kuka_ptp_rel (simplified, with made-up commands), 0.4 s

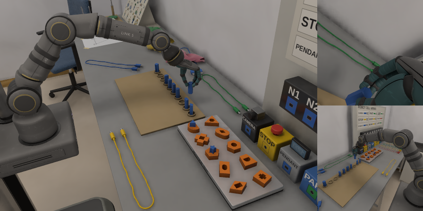R joints -2 34 -12 77 0 33 13, 638 -71 116, 0 1 -100, 95 -31 0, 11, tips 13 27 104, 21 50 106, 5 50 106. Torso joints 525. Base. Camera 246 -883 635, 25 79 -56, 93 -35 -7

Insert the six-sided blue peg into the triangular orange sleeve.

PTP_REL {A1 11.38, A2 8.51, A3 0.61, A4 -13.06, A5 4.01, A6 4.28, A7 -4.56}
GRIP(0.0)
